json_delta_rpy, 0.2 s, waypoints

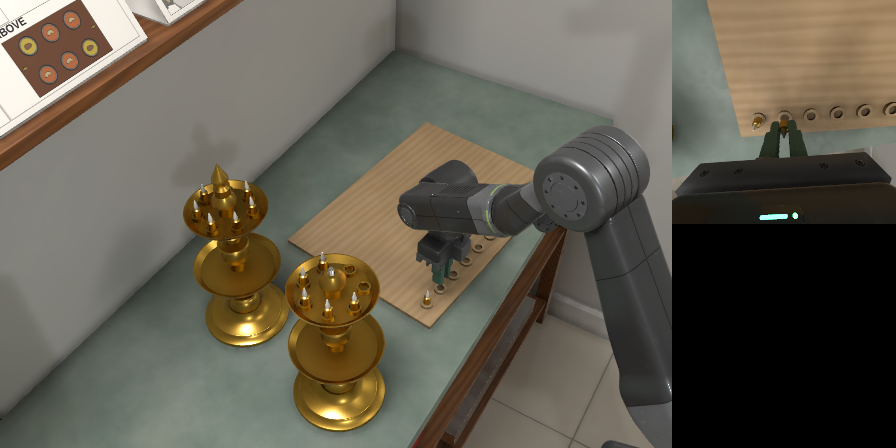R 497 -340 857, 0 0 -100, -34 -94 0, 12. Base. Camera 346 550 1912, 26 -65 -72, -94 -34 -4

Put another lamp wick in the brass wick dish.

{"arm": {"position": {"x": 2.9, "y": 11.2, "z": 36.6}, "rotation": {"roll": 0.0, "pitch": 0.0, "yaw": 0.7}, "grip": 0.00}, "base": {"forward": 0.1, "left": -0.7, "turn_left": 0.0}}
